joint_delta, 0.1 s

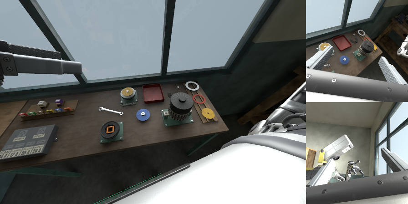R joints 9 39 67 96 -17 93 -42, 202 -458 1326, 12 80 59, 90 -34 27, 110. L joints 52 37 -13 136 -93 89 22, 358 82 1231, 37 -77 -51, -85 -51 15, 110. Torso joints 477. Base. Head -20 52. Camera 111 -26 1343, 58 -21 -79, -34 -94 0

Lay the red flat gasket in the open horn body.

R404519511478419510527500 L499500500501499500500500 B500500500
